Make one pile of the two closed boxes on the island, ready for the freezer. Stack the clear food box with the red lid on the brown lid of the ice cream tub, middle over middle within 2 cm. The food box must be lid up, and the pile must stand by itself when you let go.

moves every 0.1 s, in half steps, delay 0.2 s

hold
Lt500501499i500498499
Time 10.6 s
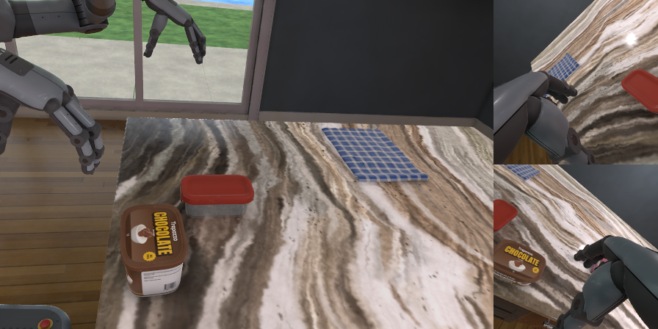C533 R442574356501600500600499506096t517487622i529606624m506607625r482607621e360572304 L466576475501600500400501495096t517513622i529394623m506393625r482393621e397576539

Lt500508497i501491496m500495498r500498499
Lt500515492i502484491m500490494r499492495
Lt500519489i502479486m500482488r498485490
Lt500516488i502483487m500482486r498483488
hold
Lt500505495i501496494m500493494r499492494
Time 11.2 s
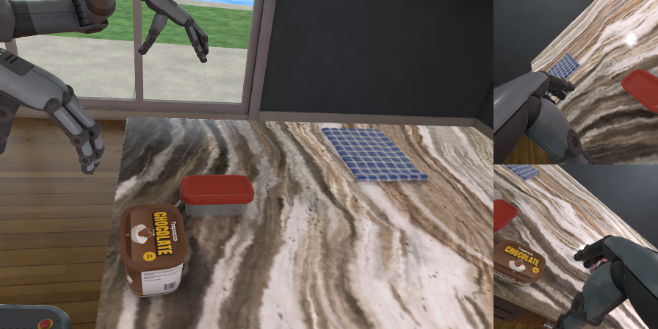C533 R442574356501600500600499506096t517487622i529606624m506607625r482607621e360572304 L466576475501600500400501495096t517527615i531380617m506383618r481385616e397576539

Lr499494495
Lt500500499i500501500m500500501r500498499
R497498492 L503504495498504499500t500494505i499508508m500507506r501508507
R495496479 L509514487496512498500t500491509i499511510m500512510r501513510
R492494458 L523528472495526497500t500488509i499512509m500512509r501509506
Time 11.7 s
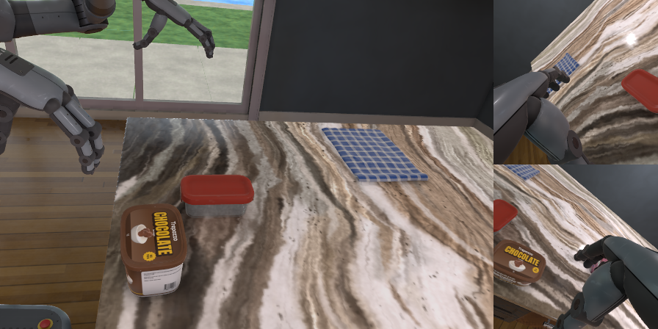C533 R442574356501600500600499506096t517487622i529606624m506607625r482607621e360572304 L466576475501600500400501495096t517537606i532371606m506369608r480370605e397576539

R488492435 L536546456491542495500t500494504m500506504r501506504
R486490426 L545558442488554494500t500496501m500504502
R486490430 L551566436486562493500
R490490445 L554568433484564492500t500499500m500501501
R493494465 L556570434484564492500
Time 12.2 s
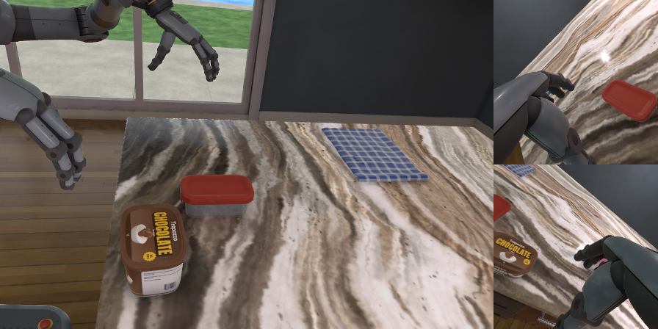C533 R439572343501600500600499506096t517487622i529606623m506607625r482607621e359581304 L473586465503600493403504524096t517525615i530384618m506382618r481383615e398584537

R496496482 L556570434484564492500t500501500
L556570434484564492500
R501500498 L553574435484564492500t500501500i500502501m500502500
L551580440484564492500t500490504i500509503m500505501
L540580453486558493500t500498501i500501500m500501500
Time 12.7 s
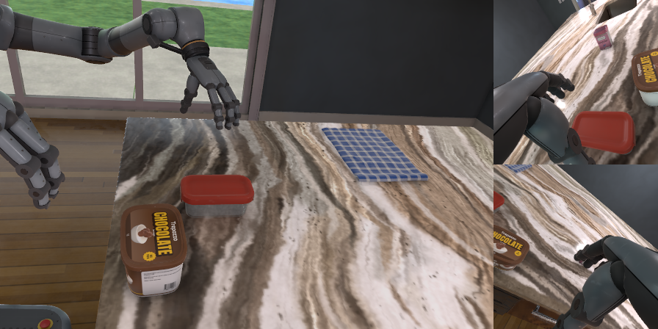C533 R437570334501600500600499506096t517487622i529606623m506607625r482607621e357584304 L488604447500598479435516574096t517524617i530384618m506383619r481384616e405595525

L525572468488548494500t500491504i500504502m500502501
L514558482491534495500t500484504i500507502m500504501
L504540493496516495500t500481505i500509503m500505501
L500520500499504497500t500509495i501493497m500496499
hold
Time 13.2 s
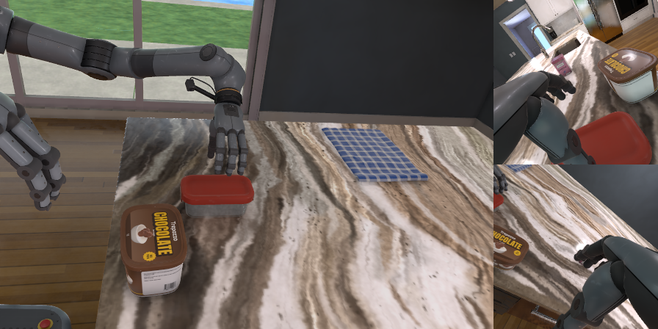C533 R438570334501600500600499506096t517487622i529606623m506607625r482607621e357584304 L497624435491595469478528593096t517514621i529392621m506388620r481384616e415595502

L501500503
Lt500506498
Li500498499m500499499r500499499
L503508499m500499499
L504518500t500501500
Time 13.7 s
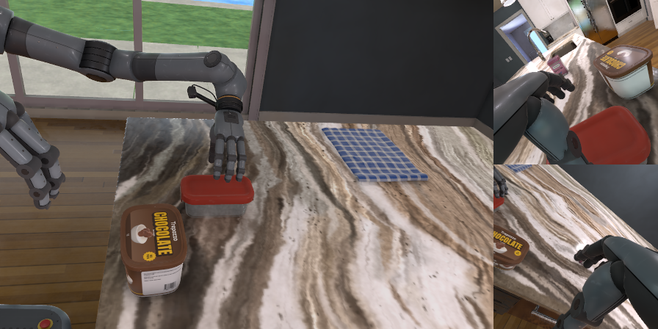C533 R437570334501600500600499506096t517487622i529606623m506607625r482607621e357584304 L497627435492595469480529594096t517522617i530385618m506384619r481384616e415596500

L506532501
L508546502
L506554501
L504554500t500501499
L501544498t500501500m500499500r500503502
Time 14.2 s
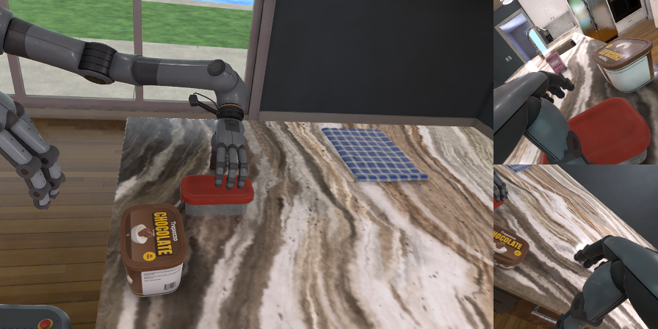C533 R437570334501600500600499506096t517487622i529606623m506607625r482607621e357584304 L499634435492595469480529594096t517523617i530384617m506383618r481383615e416596497

L500528500t500497501i500502501m500501500
L499514502t500497501m500502502
Lt500498500i500501500m500501500
L500502500t500494503i500504502m500502501
Lt500499500i500501501m500502501
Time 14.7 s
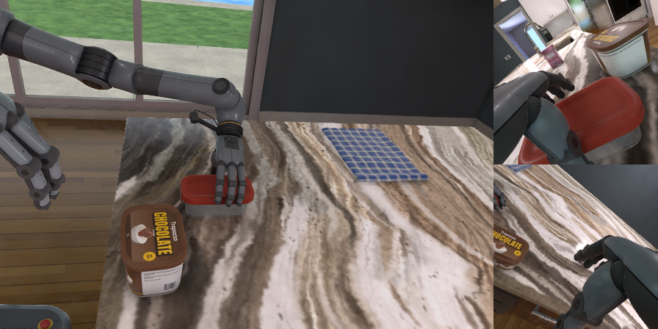C533 R437570334501600500600499506096t517487622i529606623m506607625r482607621e357584304 L499644435492595469480529594096t517521617i530385618m506384619r481386617e416598493

Lt500495503i499506504m500507505r501506504
Lt500492504i499509505m500511505r501511504
Lt500490505i499510505m500511504r501512503
Lt500496501i499505501m500511501r501507501
Lt500501499i500498499m500511500r500496500
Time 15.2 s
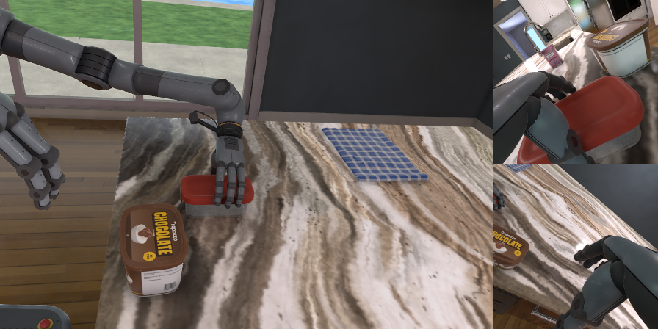C533 R437570334501600500600499506096t517487622i529606623m506607625r482607621e357584304 L499644435492595469480529594096t517516621i529391622m506391623r482391620e416598493

Lt500495501i500501500m500499500r500503501
Lt500487504i500504502m500499501
Lt500481505i499509503m500501501r500504501
Lt500486504m500505501r500503501
Lt499488503
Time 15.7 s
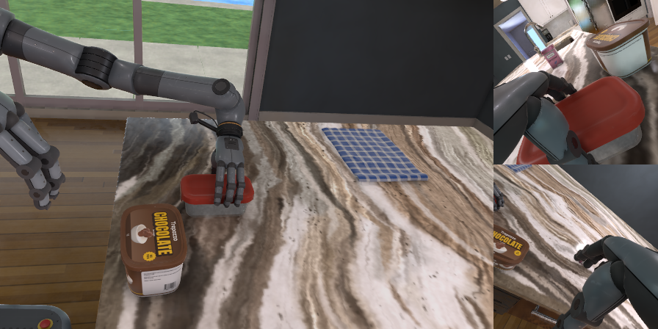C533 R437570334501600500600499506096t517487622i529606623m506607625r482607621e357584304 L499644435492595469480529594096t517513621i529393623m506397624r482395621e416598493

L500500500
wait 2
L500492500
L500480500
L500456500500492500500
L499434502500482500500e487510561
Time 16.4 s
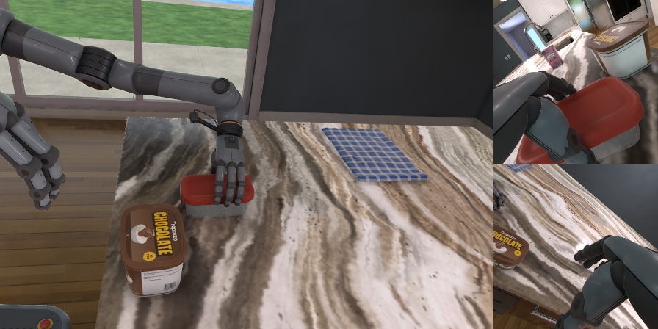C533 R437570334501600500600499506096t517487622i529606623m506607625r482607621e357584304 L499643435492595469480529594096t517511622i529393623m506396625r482394620e416598493

L496420500500468500500
L491416495500456500500
L484418483500450500500
L479422467500448500500
L470434449500448500500
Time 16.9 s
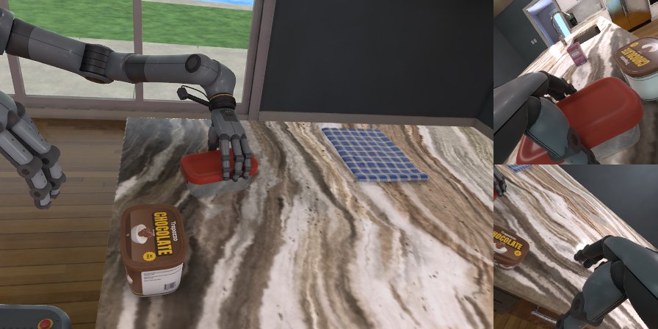C533 R437570334501600500600499506096t517487622i529606623m506607625r482607621e357584304 L499624435501595469455528585096t517511622i529393623m506396625r482394620e411601508

L463450436499448502500
L458468429499448502500
L455482425498448499500
L456490424498446499500
L456496424500446500500
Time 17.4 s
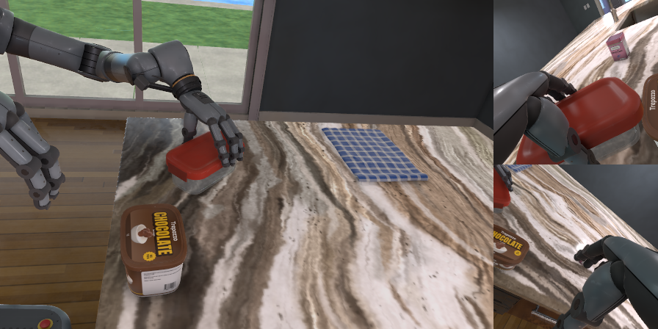C533 R437570334501600500600499506096t517487622i529606623m506607625r482607621e357584304 L490611420515595473420528553096t517511622i529393623m506396625r482394620e409602514

L459498423500446500500
L459500423500446500500
L457502422502448501500e517482396
L458508425502448501500e515466395
L464516434502452501500e504472401
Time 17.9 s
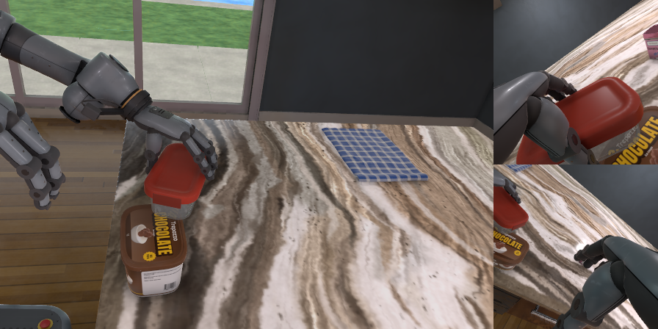C533 R437570334501600500600499506096t517487622i529606623m506607625r482607621e357584304 L478610399527595482405529508096t517511622i529393623m506396625r482394620e412606493

L472526450502458501500
L481528468500472500500
L489524486500486500500
L496516498t498488503r501506502
hold
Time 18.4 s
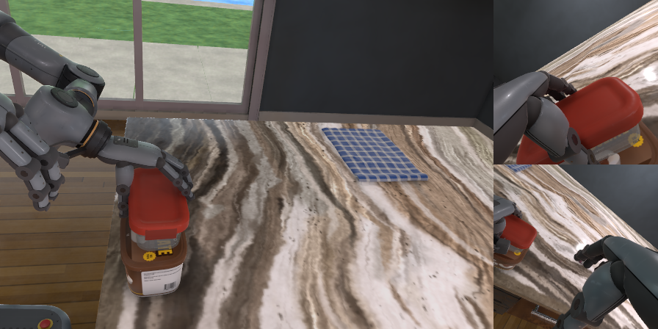C533 R437570334501600500600499506096t517487622i529606623m506607625r482607621e357584304 L470616385532595494408529473096t517511622i529393623m506396625r482394620e412602469

hold
Lt500486503m500505500r501505501
hold
L497502501
L496504500
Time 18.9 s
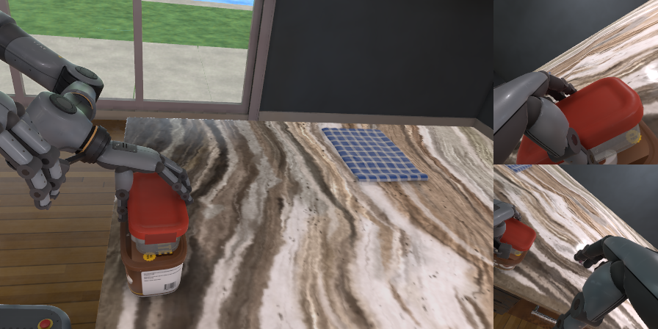C533 R437570334501600500600499506096t517487622i529606623m506607625r482607621e357584304 L470617385531595494408529472096t516511622i529393623m506396625r482394621e412602468

L494506499
L494506499
L494508499
L497510501
L500510500
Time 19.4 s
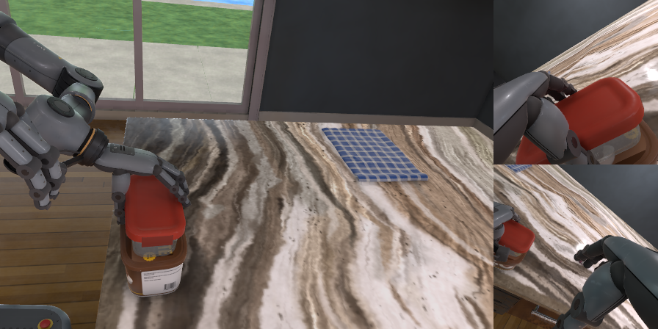C533 R437570334501600500600499506096t517487622i529606623m506607625r482607621e357584304 L469619385531595494408529473096t517510622i529394623m506397625r482395621e411603468

L500510500
L497512501
L500498500
Lt500490503i499509503m500505501r500506502
hold
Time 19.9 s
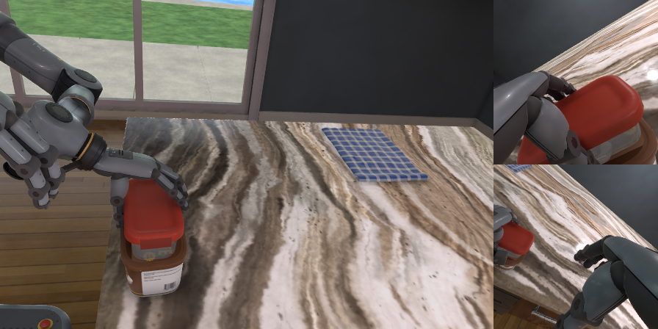C533 R437570334501600500600499506096t517487622i529606623m506607625r482607621e357584304 L469621385532594494408529473096t517510623i529393623m506397624r482394621e411604468

hold
Lm500504500r500504501
hold
L499502502t499489503i500507502m500504500r500503501
Lt500496501i500503501m500502500r500501500
Lt500501500i500499500m500500501r500500501
Lt500502499i500499499m500499500r500499500
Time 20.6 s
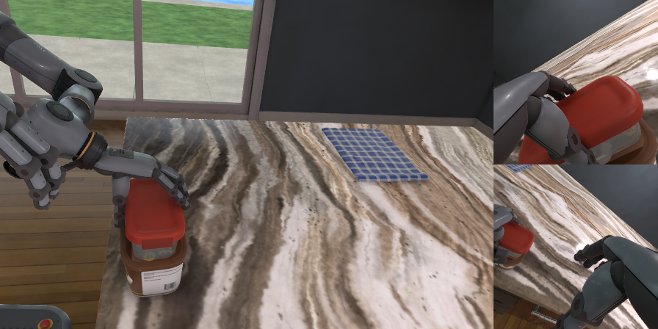C533 R437570334501600500600499506096t517487622i529606623m506607625r482607621e357584304 L469620385532595494408529473096t517513622i529392623m506396625r482394621e411604468

Lt500502499i500499499m500498500r500499500
Lt500502499i500498499m500497500r500498499
Lt500505497i501495497m500494497r500495497
Lt500504498i500498499m500494497
hold
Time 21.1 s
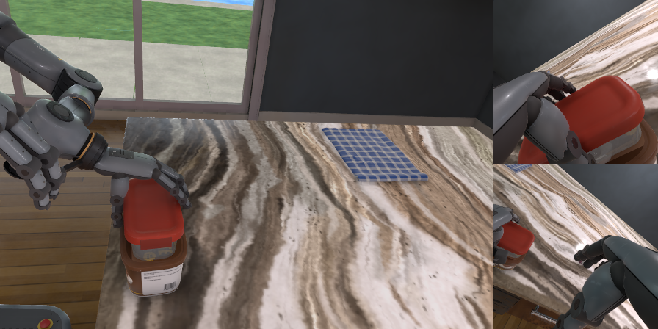C533 R437570334501600500600499506096t517487622i529606623m506607625r482607621e357584304 L469620385531595494408529473096t517515621i530389621m506393625r482391620e411604468

Li500501501
L500498500t500502499i500499499m500497498r500498499
L500490500t500507497i501494496m500493495r499494496
L497476501
L493456501e509478496
L492438503m500498499e519456503
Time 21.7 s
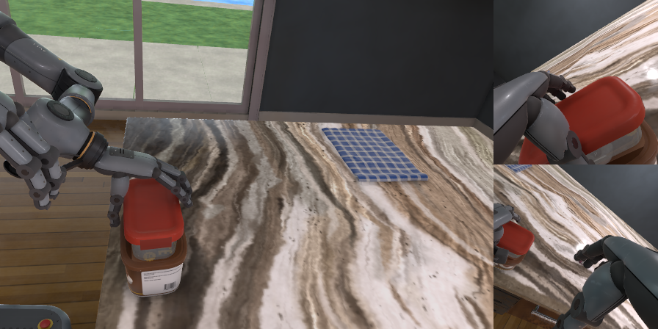C533 R437570334501600500600499506096t517487622i529606623m506607625r482607621e357584304 L469620385531595494408529473096t517520618i530388620m506386621r481386617e411604468

L487428509e525440513
L481428515e526436520
L472438524e523440530
L469450529e519444532
L476464526e513456527
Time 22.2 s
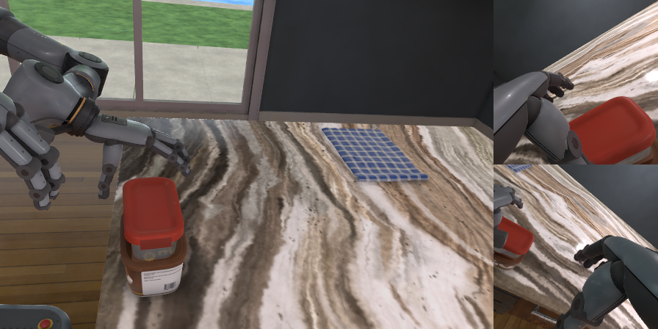C533 R437570334501600500600499506096t517487622i529606623m506607625r482607621e357584304 L466604387532595494408529473096t517526616i530382616m506381617r481381614e416592470

L485478517e507474517
L492490507e503488508
hold
hold
hold
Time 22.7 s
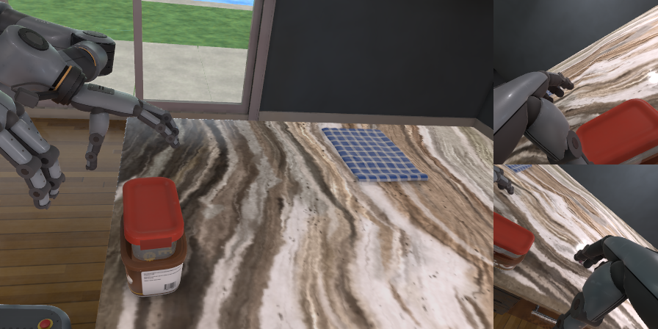C533 R437570334501600500600499506096t517487622i529606623m506607625r482607621e357584304 L460595392531595494408529472096t517526616i530382616m506380617r481381614e419583477

hold
hold
hold
hold
hold
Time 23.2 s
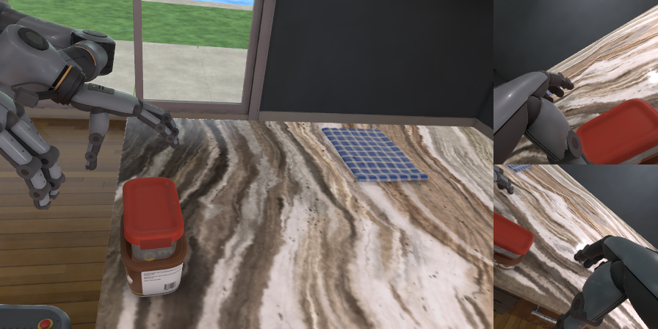C533 R437570334501600500600499506096t517487622i529606623m506607625r482607621e357584304 L460595392531595494408529472096t517526616i530382616m506380617r481381614e419582476

hold
hold
hold
hold
hold
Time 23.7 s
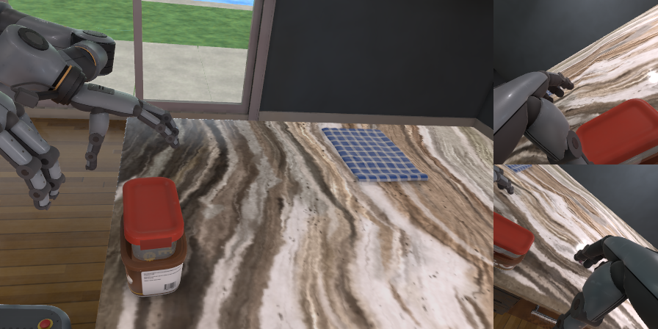C533 R437570334501600500600499506096t517487622i529606623m506607625r482607621e357584304 L460595392531595494408529472096t517526616i530382616m506380617r481381614e419583476

done
